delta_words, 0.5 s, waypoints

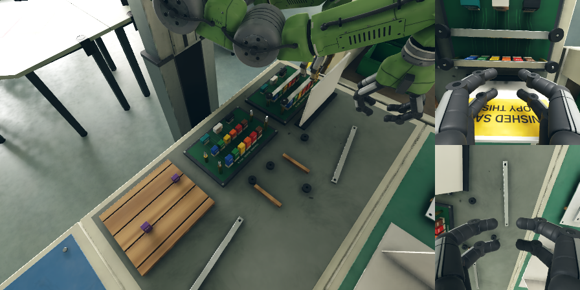R 345 427 368, 0 100 0, 85 0 -52, 24, tips 18 -20 131, 18 20 130, -18 20 131, -18 -19 130. L 280 507 627, 0 100 0, 69 0 72, 32, tips 18 24 147, 18 -24 147, -18 -24 147, -18 24 147. Base. Camera 1492, -6 82 57, 100 7 0

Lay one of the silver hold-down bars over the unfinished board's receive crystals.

R left 5 down 198 away 1 tipaway 0 open 1t500500499i500500500m500500500r500501500 L left 1 tipaway 0 close 1t500501500i500500499m500500499r500500499
